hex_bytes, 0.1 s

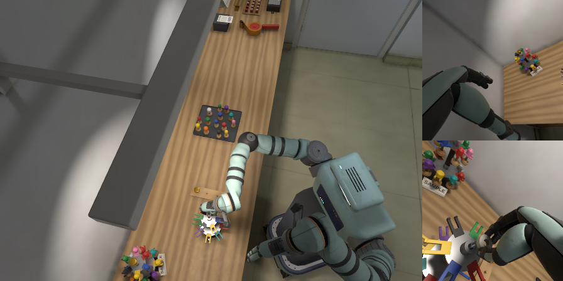R -80 1229 329, 0 100 -3, -97 1 23, 18, tips 14 23 104, 18 55 106, 4 52 105. L 109 858 118, 0 100 0, 95 0 30, 81, tips 13 10 103, 18 -89 104, 3 -90 105. Base. Camera 1498, -5 87 49, 100 6 0

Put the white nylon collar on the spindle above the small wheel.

800800800800800800F5D800800800800800800800800800800800800800800800000800800800800800800800800800800800800
